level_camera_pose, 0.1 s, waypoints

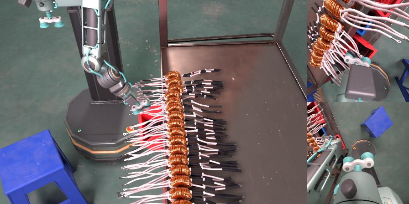R -348 477 849, 0 100 0, -100 0 0, 40. L -78 825 798, 59 80 -9, -78 53 -34, 40. Camera 847, -3 70 71, 100 4 0
R413619462500600500400500500040 L480706450559580491422553466040

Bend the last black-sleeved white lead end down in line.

hold
